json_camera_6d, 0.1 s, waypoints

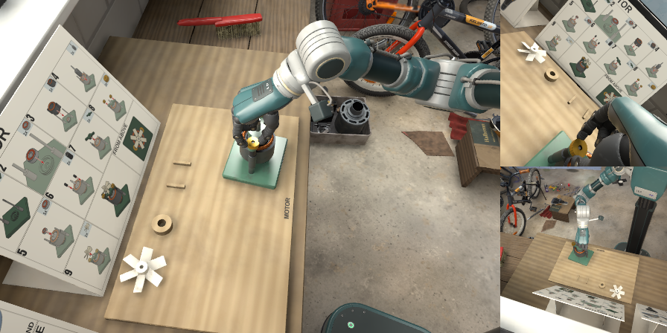R 6 -50 741, -3 57 82, -100 6 -7, 9, tips 13 30 124, 18 64 126, 6 45 69, -10 41 62, -22 41 57. Camera 721, 3 -56 -83
{"arm": {"position": [0.006, -0.050, 0.741], "rotation": [0.095, 0.822, -0.562, -0.995, 0.064, -0.074], "gripper": 0.009, "thumb": [0.013, 0.030, 0.124], "index": [0.018, 0.064, 0.126], "middle": [0.006, 0.045, 0.069], "ring": [-0.010, 0.041, 0.062], "little": [-0.022, 0.041, 0.057]}}

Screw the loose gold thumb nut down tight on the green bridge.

{"arm": {"position": [0.007, -0.050, 0.740], "rotation": [0.084, 0.817, -0.571, -0.996, 0.055, -0.069], "gripper": 0.013, "thumb": [0.015, 0.026, 0.124], "index": [0.015, 0.067, 0.126], "middle": [0.006, 0.045, 0.067], "ring": [-0.010, 0.041, 0.062], "little": [-0.021, 0.041, 0.056]}}
